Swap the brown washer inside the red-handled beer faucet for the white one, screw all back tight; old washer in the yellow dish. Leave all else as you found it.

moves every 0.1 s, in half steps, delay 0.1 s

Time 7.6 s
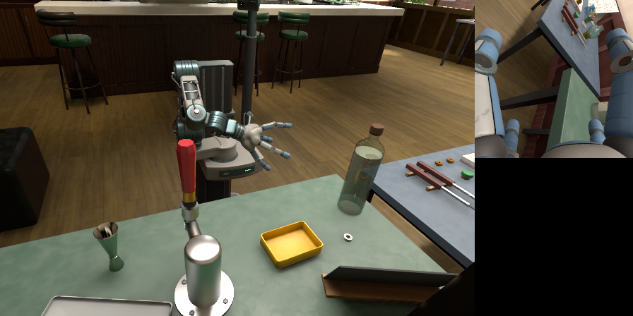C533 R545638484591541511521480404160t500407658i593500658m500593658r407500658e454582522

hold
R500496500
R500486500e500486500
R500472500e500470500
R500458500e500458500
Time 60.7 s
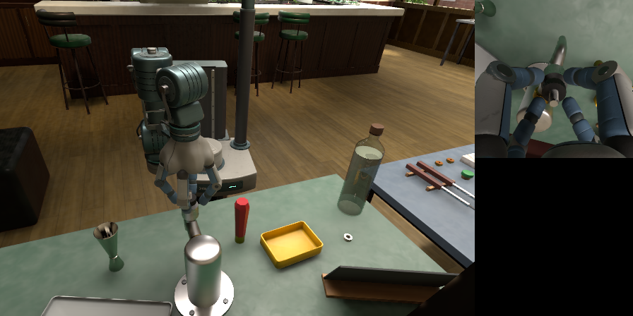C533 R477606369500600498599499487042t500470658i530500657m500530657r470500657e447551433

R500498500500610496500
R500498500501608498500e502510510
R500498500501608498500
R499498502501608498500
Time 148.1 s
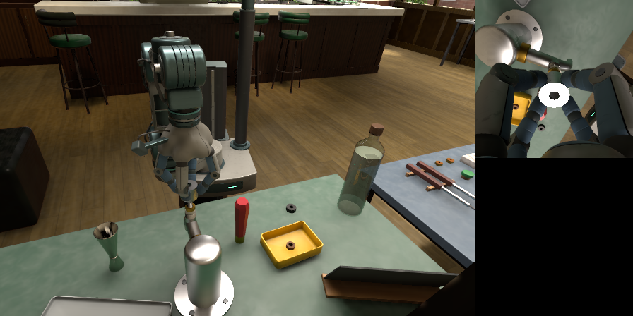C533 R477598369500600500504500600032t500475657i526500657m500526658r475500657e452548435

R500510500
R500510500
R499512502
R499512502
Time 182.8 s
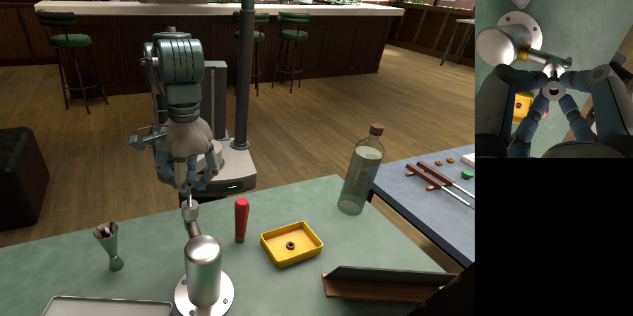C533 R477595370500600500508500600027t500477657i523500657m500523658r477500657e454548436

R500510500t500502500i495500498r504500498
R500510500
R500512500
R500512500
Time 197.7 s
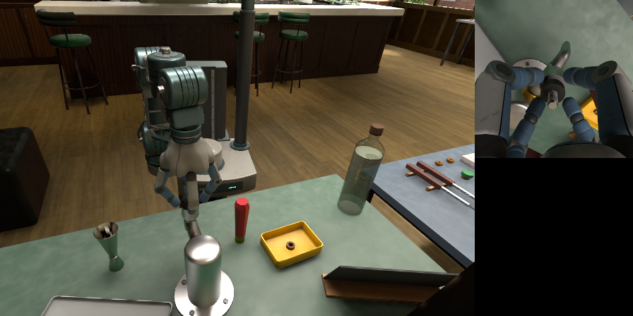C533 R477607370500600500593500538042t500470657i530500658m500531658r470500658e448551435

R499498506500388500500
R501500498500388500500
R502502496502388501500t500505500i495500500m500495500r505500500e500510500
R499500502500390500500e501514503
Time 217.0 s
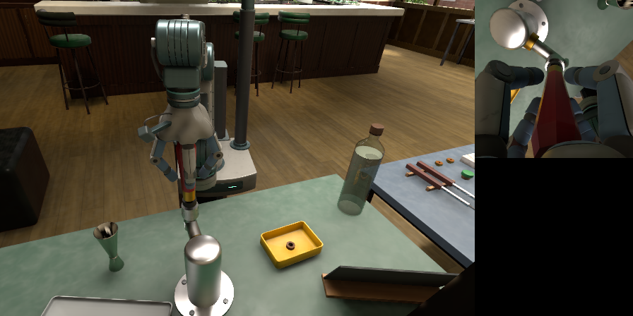C533 R477588369500600500477500597045t500469657i532500657m500532657r469500658e475548437

hold
R500500500500454500500
R500500500500406500500e472500499
R497500501500386500500
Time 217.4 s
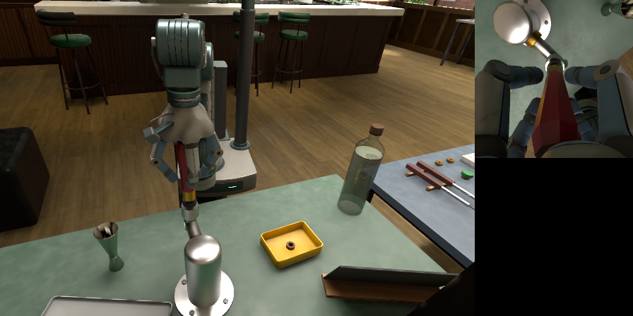C533 R478588369500600500457500590045t500468657i532500657m500532657r468500657e474548437

R497500501501386498500
R500500500501386498500
R500500500500384500500
R498500499500384500500
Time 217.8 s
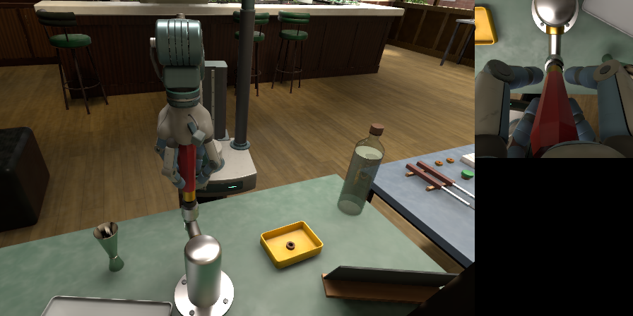C533 R477588369500600500404500529045t500468657i532500657m500532657r468500657e468548436

R500500500500386500500
R502500501500386500500
R500500500501386498500e474502495
R500500500501386498500
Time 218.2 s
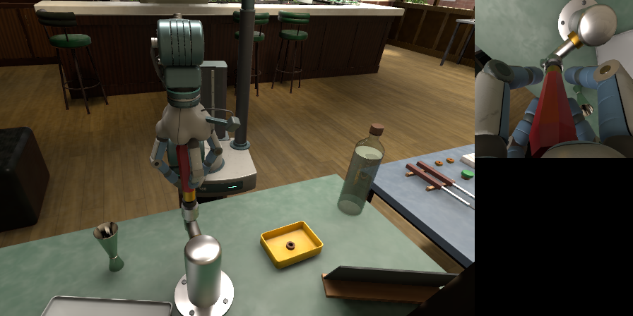C533 R477588369500600500414500449045t500468657i532500657m500532657r468500657e464548436

R498500499500384500500
R500500500500384500500
R502500501500386500500
R500500500500386500500
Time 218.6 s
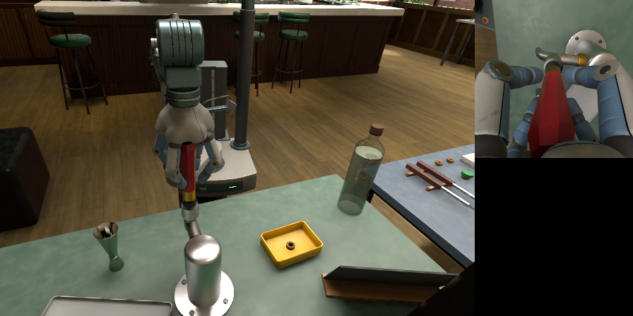C533 R477588369500600500480500402045t500468657i532500657m500532657r468500657e460548435

R500500500500386500500
R500500500500386500500
R500500500500384500500
R498498499500384500500
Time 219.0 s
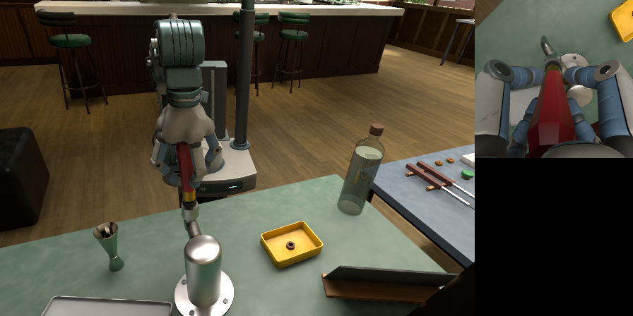C533 R477588369500600500559500419045t500468657i532500657m500532657r468500657e458548434

R500498500500386500500
R500500500500386500500
R500500500500386500500
R499500502500384500500
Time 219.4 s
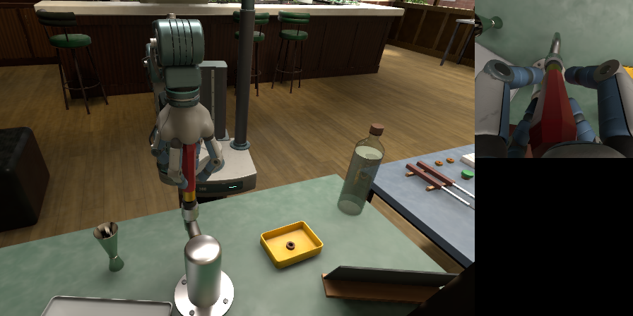C533 R477588369500600500599500490045t500468657i532500657m500532657r468500657e456548434

R499500502500384500500
R500500500500386500500
R500500500500386500500
R500500500500384500500
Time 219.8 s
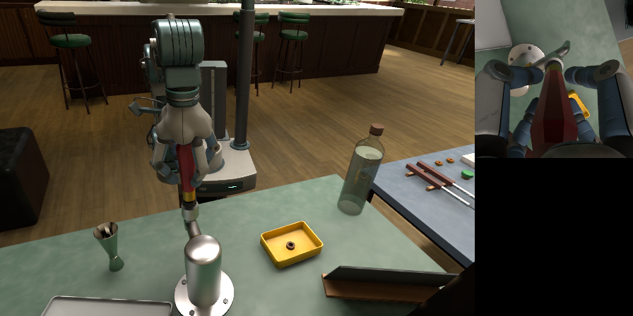C533 R477588370500600500575500566045t500468657i532500657m500532657r468500657e455549433

R500500500500384500500t500504500i495500500m500496500r505500500
R500500500498386499500
R500500500498394499500t500504500m500496500r505500500
R500500500500434500500t500504500i495500500m500496500r505500500
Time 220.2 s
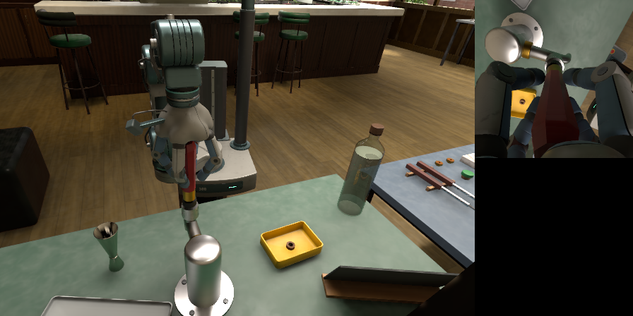C533 R477588369500600500502500600038t500471657i528500657m500529657r472500657e454549432

R500500500500488500500t500504500i495500500m500496500r505500500
R500500500500548500500t500504500m500496500r505500500e496502498
R500500500500590500500t500504500i501500500m500499500r501500500
R500500500500610500500t500502499i495500498m500496499r505500498
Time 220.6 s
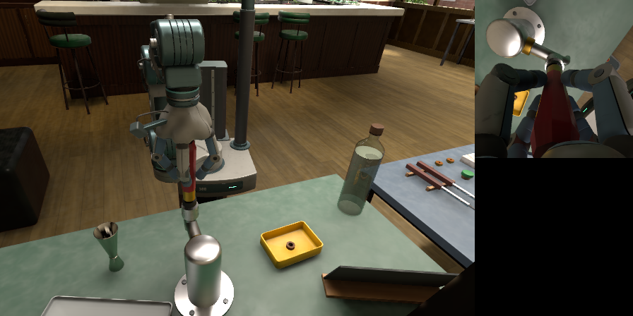C533 R477588370500600500505500600032t500475658i526500658m500526658r475500658e453549432

R500500500500614500500t500507497i487500494m500488495r513500494
R499500502500616500500t500512494i478500490m500480491r521500490
R500500500500616500500t500513494i477500489m500479490r522500489
R500500500500614500500i479500490m500481490
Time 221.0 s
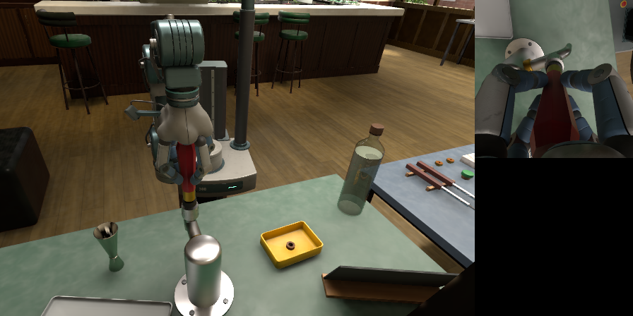C533 R477588369500600500577500564029t500476657i524500657m500524657r477500657e454549433

R502498501500614500500m500481490
R502498501500614500500e503500499
R502498501500614500500
R502498501500614500500
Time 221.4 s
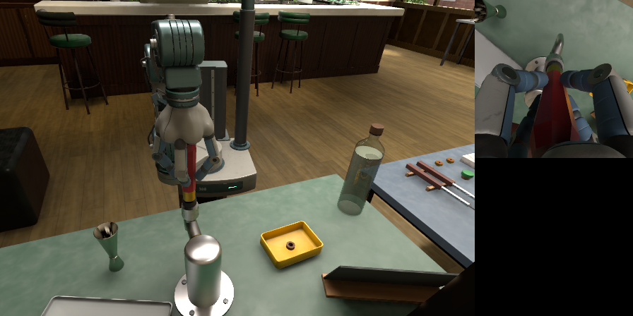C533 R477588369500600500599500486028t500477657i524500657m500524657r477500657e455549434

R502498501500614500500
R502498501500614500500
R502498501500614500500
R502498501501616498500
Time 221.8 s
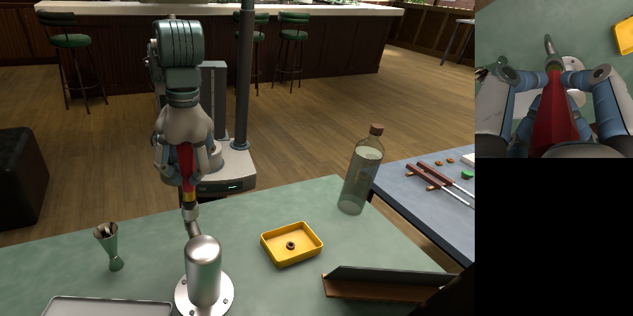C533 R477588370500600500557500418028t500477657i524500657m500524657r477500657e457548434

R502498501500616500500
R503498499500614500500
R503498499500614500500e508498501
R503498499500614500500
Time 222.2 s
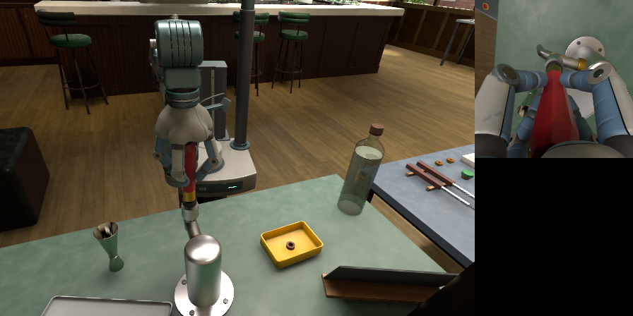C533 R477588370500600500478500402028t500477657i524500657m500524657r477500657e460548435

R503498499500614500500
R503498499498614499500
R501498498498614499500
R501498498500614500500
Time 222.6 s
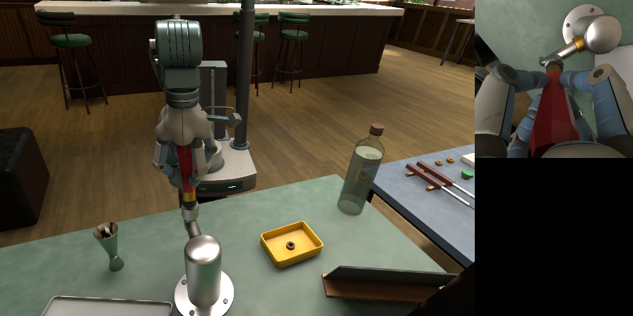C533 R477588370500600500413500450028t500477657i524500657m500524657r477500657e462548436

R501498498500614500500
R501498498500614500500e518500504
R501498498499614502500
R501498498499616502500
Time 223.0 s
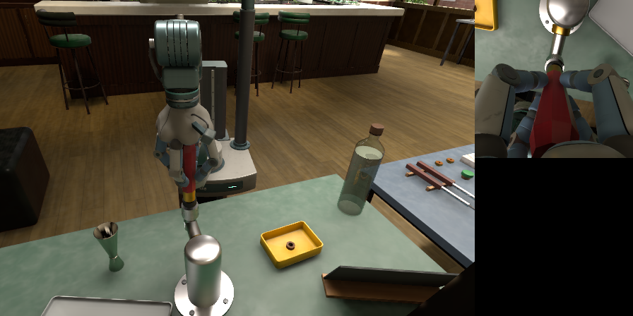C533 R477588370501600500405500530028t500477657i524500657m500524657r477500657e467548437

R500498500500616500500t500509496i484500493m500485493r516500492
R500498500500614500500t500503499i494500498m500495498r506500498
R500498500500606500500t500499500i501500500m500501500r499500500e519502502
R500500500499568502500t500497500i503500500m500503500r497500500
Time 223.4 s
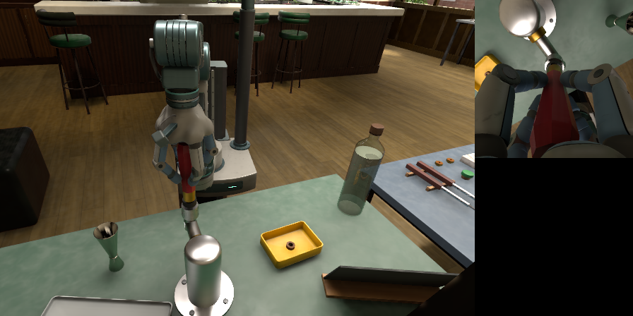C533 R477588370500600500457500590030t500476657i525500658m500525657r476500658e472548437

R500500500500526500500t500495500i505500500m500505500r495500500
R500500500500504500500t500493500i506500500m500506500r492500500
Rt500495500m500504500r494500500
Ri502500500
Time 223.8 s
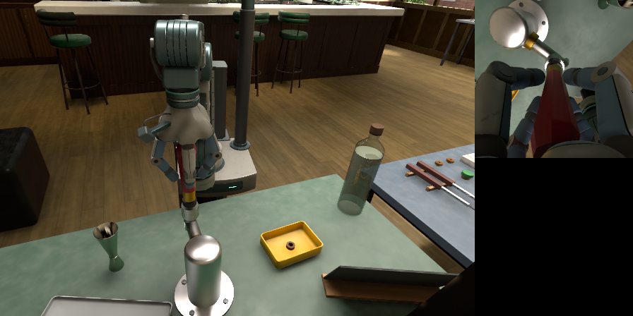C533 R477588370500600500477500597041t500470657i530500658m500530657r470500658e474548437

R500500500500476500500
R500500500500434500500
R500500500500402500500
R500500500500390500500
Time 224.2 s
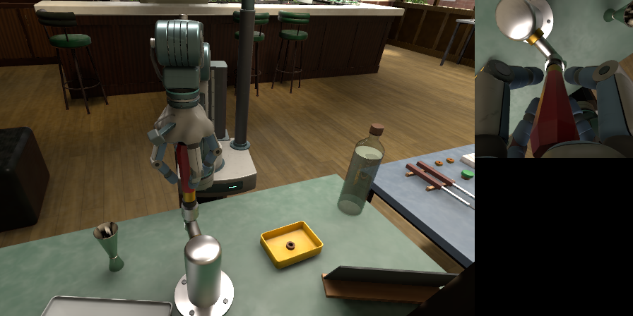C533 R477588370500600500449500586044t500468657i532500658m500531657r468500658e472548437

R500500500500388500500
R500500500500388500500e471500496
R498500499500388500500
R498500499500390500500
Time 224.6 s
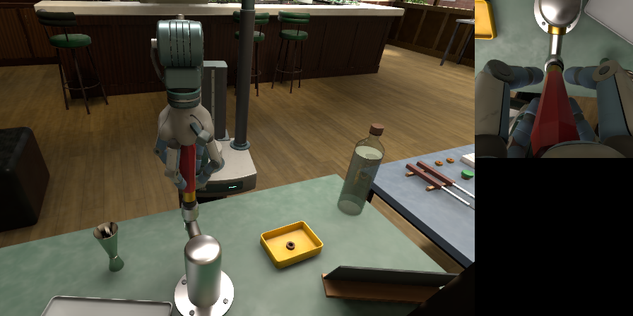C533 R477588370500600500402500522044t500468657i532500658m500531657r468500658e468548437

R500498500501390498500
R502498501501390498500
R500500500500388500500
R500502500500388500500
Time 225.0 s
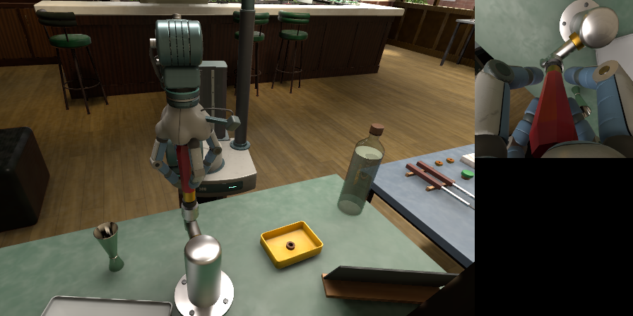C533 R477588370500600500416500445044t500468657i532500658m500531657r468500658e463548436

R500500500500390500500
R500500500500390500500
R500500500500388500500
R500500500500388500500
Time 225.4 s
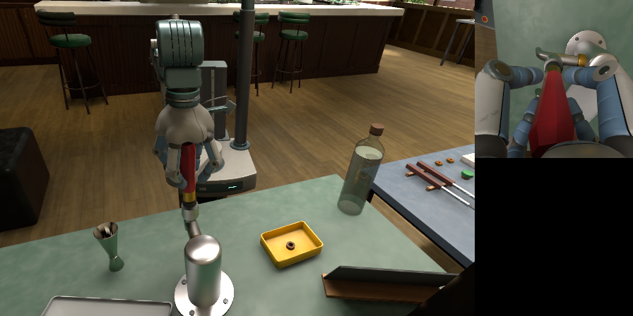C533 R477588370500600500482500402044t500468657i532500658m500531657r468500658e460548435

R500500500500390500500
R500500500500390500500
R500500500500388500500
R498500499502388501500e484502493
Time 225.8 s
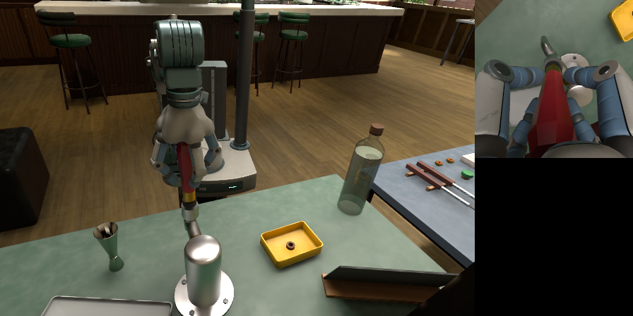C533 R477588370500600500558500419044t500468657i532500658m500531657r468500658e458548435

R500498500500390500500
R500500500500390500500
R500500500500388500500
R500500500500388500500
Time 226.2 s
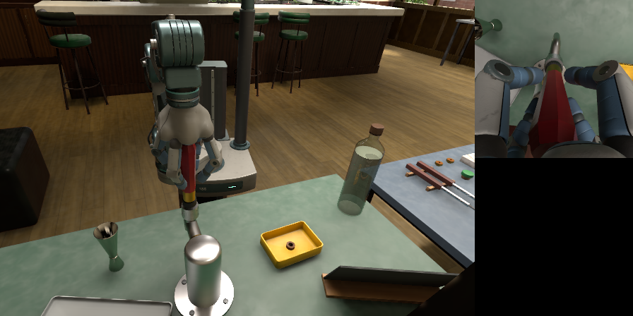C533 R477588370500600500599500486044t500468657i532500658m500531657r468500658e455548433

R500500500500390500500
R500500500500390500500
R500500500500388500500
R500500500500388500500
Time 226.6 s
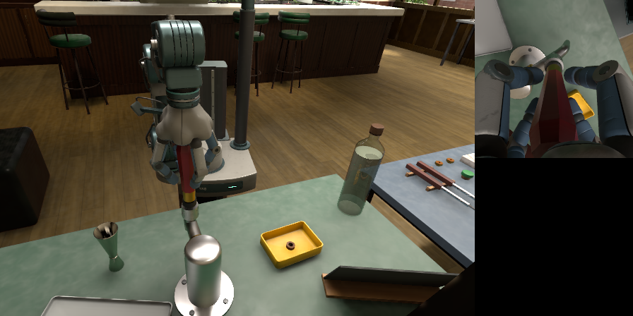C533 R477588369500600500579500562044t500468657i532500658m500531657r468500658e454549433

R500498500500390500500t500504501i494500500m500496501r506500500
R500500500500390500500
R500500500500414500500t500504500m500495500
Rt500506500i494500500m500494500r506500500
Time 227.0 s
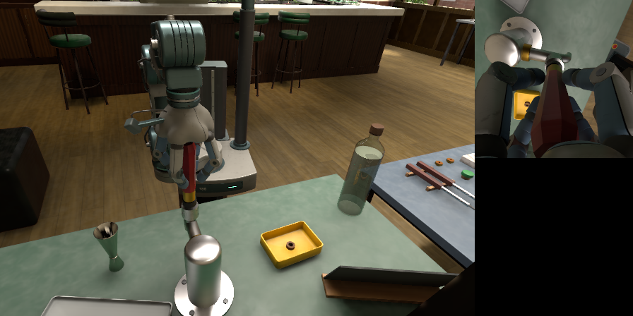C533 R477588369500600500512500599038t500472658i527500658m500528658r472500658e453549432

R500500500500520500500t500506500i494500500m500494500r506500500
R500500500500572500500t500505500i499500500m500497500r506500500
R500500500500604500500t500503498i494500497m500494497r506500497
R500502500500614500500t500509495i484500492m500484492r515500492e499500502
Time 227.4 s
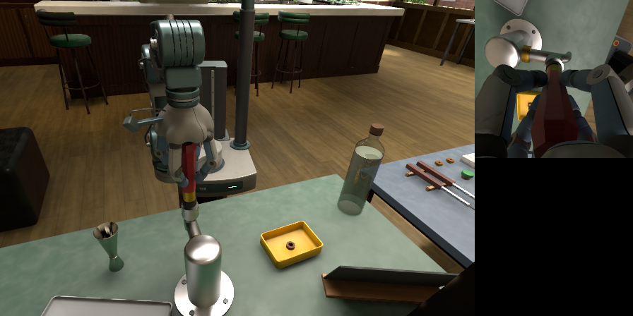C533 R477588369500600500534500594031t500476658i526500659m500525659r476500659e454549432

R500502500500616500500t500515492i474500487m500476487r523500487
R500500500500616500500t500517491i473500485m500474486r525500486
R502498501500614500500t500516492i474500486
R502498501500614500500
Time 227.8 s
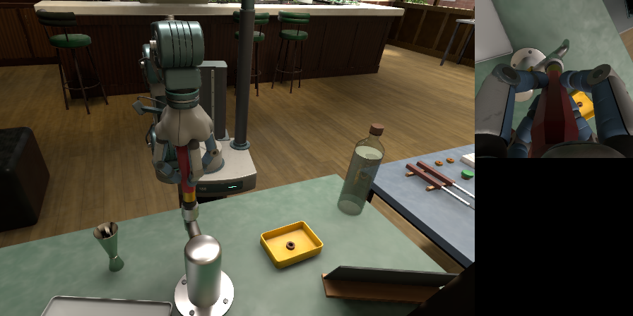C533 R477589369500600500593500537028t500477657i524500657m500524657r477500657e454549433

R502498501500614500500
R502498501500614500500
R502498501500614500500
R502498501500616500500e504500500
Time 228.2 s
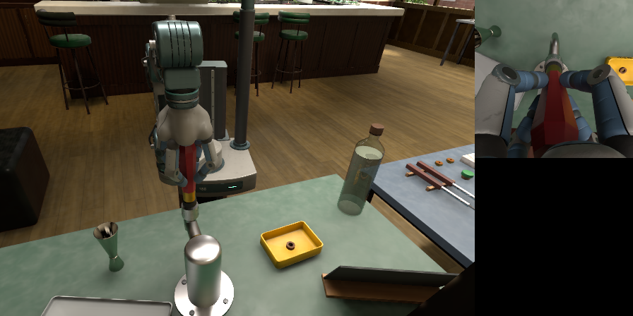C533 R477589370500600500590500457028t500477657i524500657m500524657r477500657e456548434

R502498501500616500500
R502498501500614500500
R503498499502614501500
R503498499502614501500
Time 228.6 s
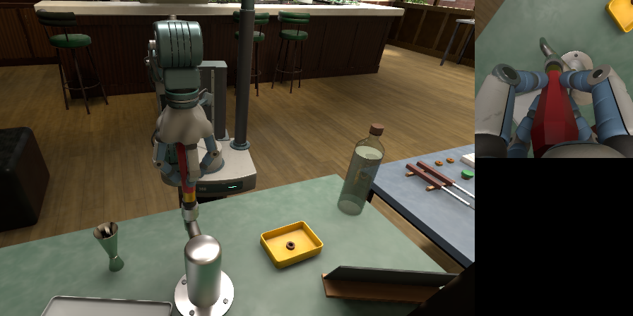C533 R477589370500600500519500402028t500477657i524500657m500524657r477500657e458548435

R503498499500614500500
R502498501500614500500
R503498499500614500500
R501498498500616500500e510500502
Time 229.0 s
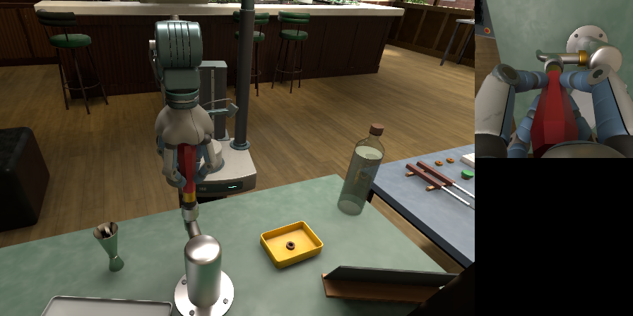C533 R477589370500600500449500414028t500477657i524500657m500524657r477500657e460548435

R501498498500616500500
R501498498500614500500
R503498499500614500500
R501498498500614500500
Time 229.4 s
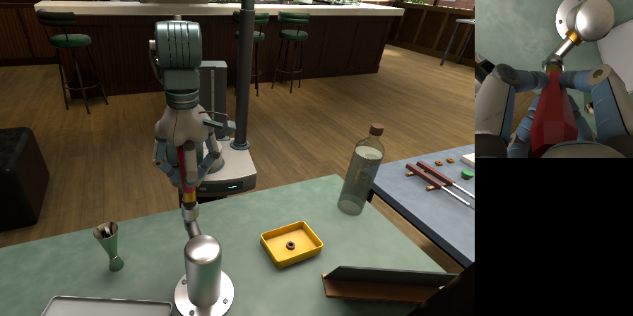C533 R477589370500600500401500490028t500477657i524500657m500524657r477500657e465548436

R501498498500606500500
R500498500500588500500
R500498500499570502500
R500498500500558500500e506500501
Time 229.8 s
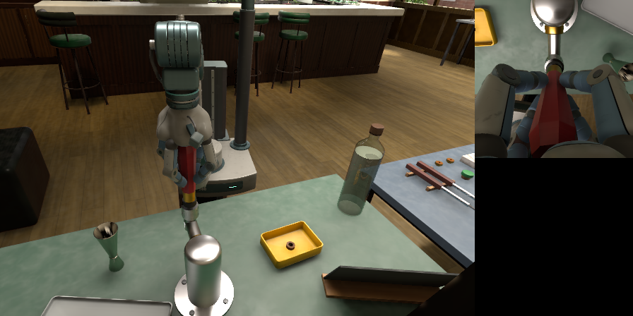C533 R477589370500600500411500546028t500477657i524500657m500524657r477500657e468548437

R500498500500544500500
R499498502500524500500t500514494r525500486
hold
hold
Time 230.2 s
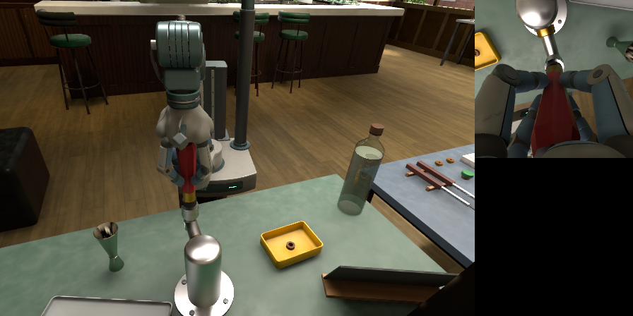C533 R477589369500600500424500565028t500478656i524500657m500524657r477500657e469548437

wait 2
R500498500500502500500t500507497i486500494m500486494r513500494
R500498500500500500500t500500499i501500500m500501500r501500500
R500498500500498500500t500498500i502500500m500502500r498500500
R500498500500496500500t500496500i504500500m500504500r496500500
R500500500500494500500t500490500i510500499m500510499r489500499
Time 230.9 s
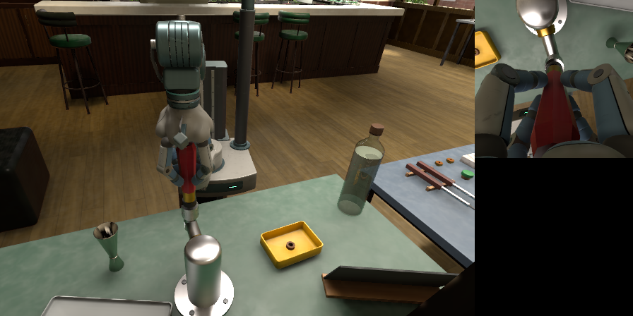C533 R477589370500600500423500563032t500476657i526500658m500526658r475500658e469548437

R500498500500494500500t500482500i517500499m500516499r482500499
R500488500500496500500t500486501i513500500m500513500r486500500
R499476502498498499500t500503501i496500500m500496500r504500500
R499458502490494498500t500504500i496500500m500496500r504500500
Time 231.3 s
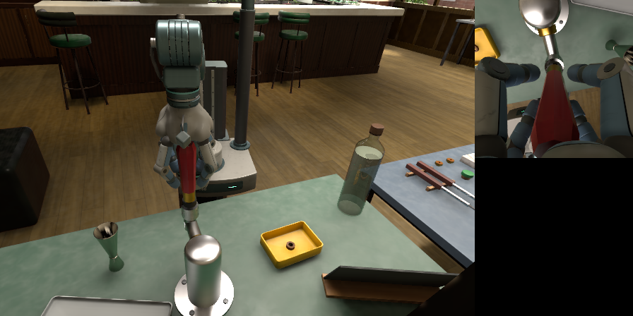C533 R477588370500600500420500560060t500460657i539500657m500539657r461500657e469548437

R499442502481490498500t500505500i495500500m500495500
R499430502475488498500t500505500i495500500m500495500r505500500
R501422503474488499500
R500424504474488499500t500505500i495500500m500495500
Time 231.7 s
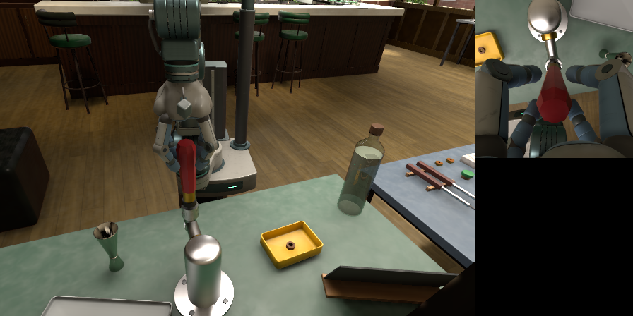C533 R477576369502599488417508555049t500466657i534500657m500534657r466500657e469548439

R500428504476486500500t500493500i507500500m500506500r494500500
R497426516475484502500t500481500i519500500m500519500r481500500
R499424528474480504500e487502520
R500432539473478506500t500488500
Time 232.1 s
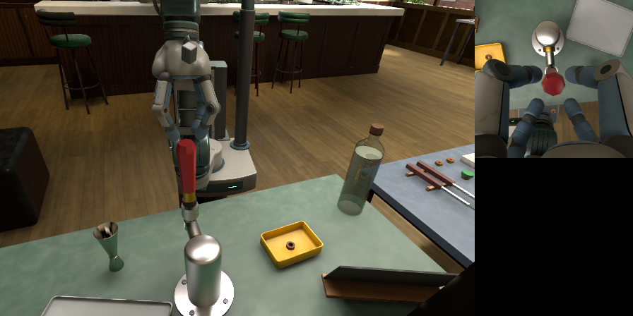C533 R477560371503595470412517544055t500462658i537500658m500537658r463500658e468548442

R496444542473478506500
R498456534473478507500
R500466524475480506500
R499482513485488504500
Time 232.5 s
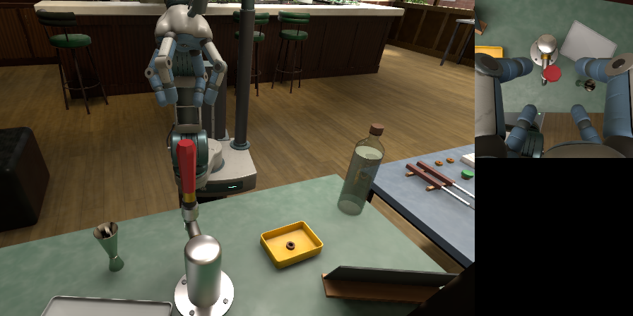C533 R477548378505588453405519525080t500451658i549500658m500549658r451500657e465549450

hold
hold
R503500499500500500500
hold
